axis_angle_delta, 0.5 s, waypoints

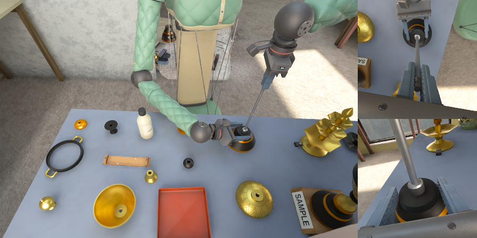R 674 68 77, -10 96 -25, 100 10 0, 63. L 673 73 351, 0 1 -100, -97 25 0, 10. Base. Camera 1137 -276 792, -62 7 -78, 12 99 0

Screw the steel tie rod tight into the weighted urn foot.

right position: 0.0 0.0 -0.1; rotation: -0.97 0.19 -0.14 0.4; gripper: 5.3
left position: 0.0 0.0 -0.1; rotation: -0.01 0.00 -1.00 58.9; gripper: 0.0
base: 0.0 0.0 0.0
